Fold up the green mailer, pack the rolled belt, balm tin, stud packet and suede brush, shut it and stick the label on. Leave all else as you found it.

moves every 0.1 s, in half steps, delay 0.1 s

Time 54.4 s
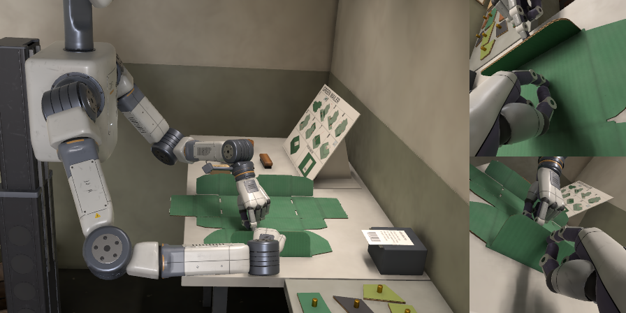C520 R527681552507586550513450585000t532578594i529611621m505540564r490538559l478538555e444649497 L521685600509600500460503592000t533422594i529389621m505460564r490463559l479463554e456656681

R506512445492500501500 L498478512506502502500i501506503
R503516461489500501500 L498468540500504503500e497492526
R500524487487500503500i500501500 L498476581492508501500i499501500
R496534512489500501500 L496494616486510501500i499496498
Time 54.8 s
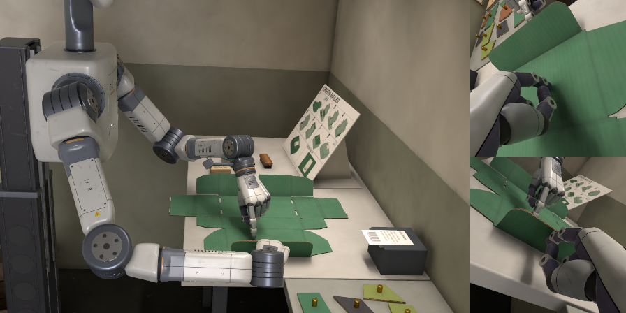C520 R528684541507588546513453587000t532578594i529609622m505540564r490538559l478538555e445647495 L521681603508600501462502592000t533422594i530395623m505460564r490463559l479463554e456655683

R497536526489500501500 L499502628484510500500i499495498
R498528524 L497504627483510502500
R500514513 L497502624483510502500
L498506620483510502500
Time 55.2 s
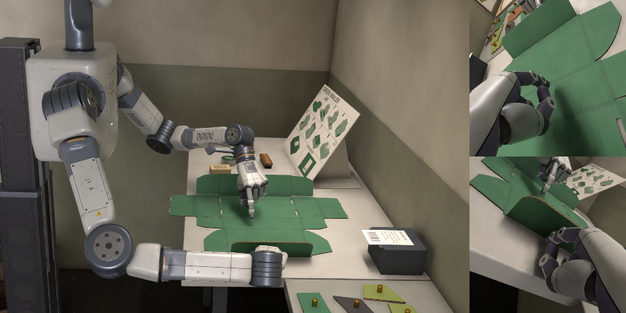C520 R527690544506591540514459590000t532578594i529610621m505540564r490538559l478538555e445648497 L520681627507599490468512594000t533422594i529391622m505460564r490463559l479463554e447653701

L499512612484510500500
L499522587489508501500
L499532551494504501500
L500538518497502500500
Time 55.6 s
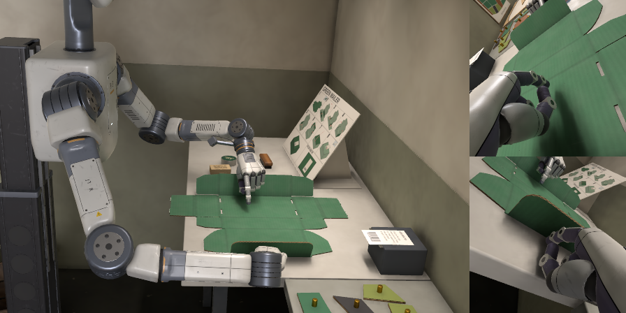C520 R527691545506591540514459590000t532578594i529610621m505540564r490538559l478538555e445648497 L519683648506598479474522594000t533422594i529391622m505460564r490463559l479463554e439649712

L500538503
R500500503 L500528500
R498500512497500500500e501496496
R499502517 L498512499
